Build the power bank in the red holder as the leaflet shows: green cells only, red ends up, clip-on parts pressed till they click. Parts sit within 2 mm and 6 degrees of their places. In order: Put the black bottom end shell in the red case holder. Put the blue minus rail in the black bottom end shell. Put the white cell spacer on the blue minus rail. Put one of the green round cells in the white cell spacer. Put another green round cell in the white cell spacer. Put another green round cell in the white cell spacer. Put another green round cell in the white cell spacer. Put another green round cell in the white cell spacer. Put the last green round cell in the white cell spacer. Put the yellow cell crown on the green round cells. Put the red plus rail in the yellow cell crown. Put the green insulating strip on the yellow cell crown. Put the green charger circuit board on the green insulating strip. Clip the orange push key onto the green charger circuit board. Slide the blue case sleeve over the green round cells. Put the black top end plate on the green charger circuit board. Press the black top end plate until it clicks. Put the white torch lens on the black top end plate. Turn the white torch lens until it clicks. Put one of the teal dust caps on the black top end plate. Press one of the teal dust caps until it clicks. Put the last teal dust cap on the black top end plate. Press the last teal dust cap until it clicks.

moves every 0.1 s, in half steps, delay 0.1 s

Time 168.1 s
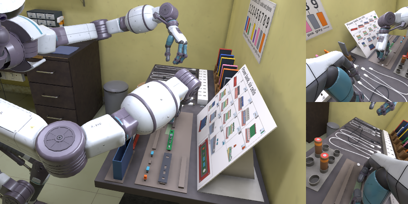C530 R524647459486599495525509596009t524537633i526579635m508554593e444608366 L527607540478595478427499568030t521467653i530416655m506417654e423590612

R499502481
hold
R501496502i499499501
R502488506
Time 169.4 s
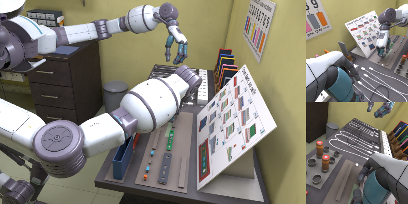C530 R524643457485599495529509595010t524537633i526580635m508554593e444606363 L527608540478595478427499568030t521467653i530416655m506417654e423590612

R492498481502556496500
R491496480504564495500
R491498480504566495500
R491498480504566495500
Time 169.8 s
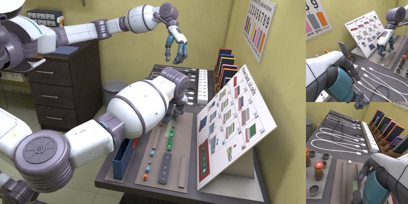C530 R523642453487599502563507577014t524534633i526583635m508554593e438606351 L527607540478595478427499568030t521467653i530416655m506417654e423590612

R491498480504566495500e475494461
R491496480504566495500e482490471
R491498480502566496500
R490498482501566494500
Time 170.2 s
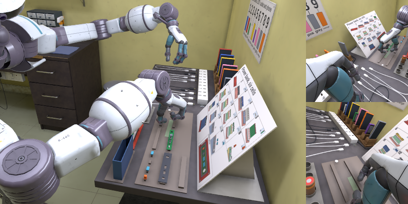C530 R521642449493599510592503539014t524534633i526583635m508554593e432605343 L527607540478595478427499568030t521467653i530416655m506417654e423590612

R492498481501566494500
R493500486500564497500e509500513
R495504489500558497500e515498521
R494510492499538498500
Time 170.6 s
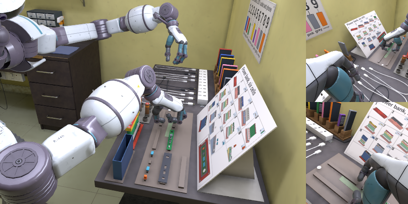C530 R520641446501599514600500492014t524534633i526583635m508554593e432606343 L527607540478595478427499568030t521467653i530416655m506417654e423590612

R494520492497518500500
R498516494
R500506497498502501500
hold
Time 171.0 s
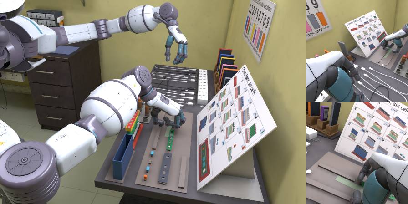C530 R519644444505599513597499474014t524534633i526583635m508554593e433608344 L527608540478595479427499568030t521467653i530416655m506417654e423590612

hold
R500508500
R499518498
R499522498
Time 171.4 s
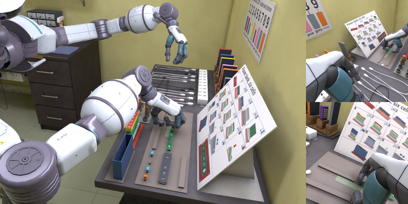C530 R519644444504599513596499474014t524534633i526583635m508554593e433608345 L527607540478595479427499568030t521467653i530416655m506417654e423590612

R500518500
R500510500
Ri499500501
Rt500501500i499499501
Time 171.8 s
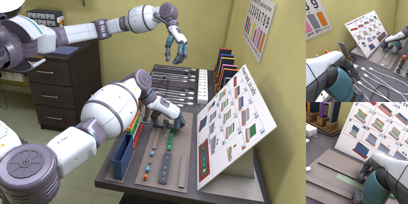C530 R519647444505599512596499474014t524534633i526582635m508554593e433610345 L527607540478595479427499568030t521467653i530416655m506417654e423590612

Rt500505500i500496500
Ri500495500
hold
Ri500495500
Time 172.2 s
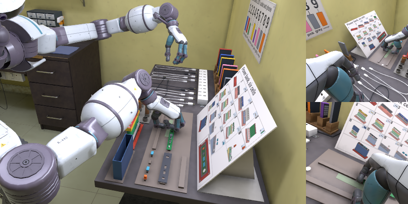C530 R519647444505599512597499474008t524538633i526579635m508554593e433610345 L527608540478595478427499568030t521467653i530416655m506417654e423590612

hold
Rt500501500i501495500
Rt500502500i501495500
Rt500503500i501495500
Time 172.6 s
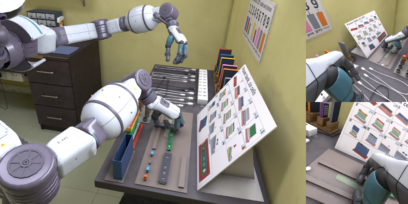C530 R519648444505599512597499474005t524540633i527575635m508554593e433610345 L527607540478595479427499568030t521467653i530416655m506417654e423590612

Rt500503500i500495500
Rt500501500i500498499
Rt500504498i500495497m500500497
Rt501508496i502491495m500499496
Rt501510496i502490495m500500496
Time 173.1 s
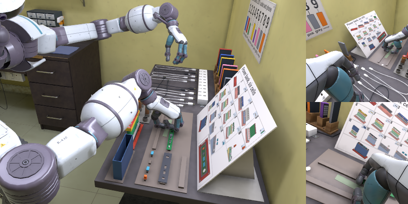C530 R519647444505599512597499474003t524540633i527573636m508554592e433610344 L527607540478595479427499568030t521467653i530416655m506417654e423590612

Rt501511496i502489495m500500496
Rm500500496
Rm500500496
hold
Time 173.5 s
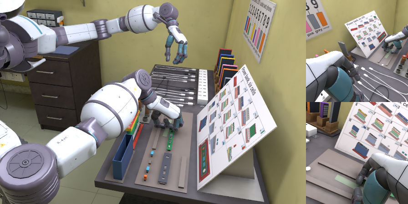C530 R519647444505599513596499474003t524541633i527573636m508554586e433610344 L527607540478595479427499568030t521467653i530416655m506417654e423590612

Rt501511495i502489494m501500496
R500504500
R500490500m500500497
R499476498m500501498
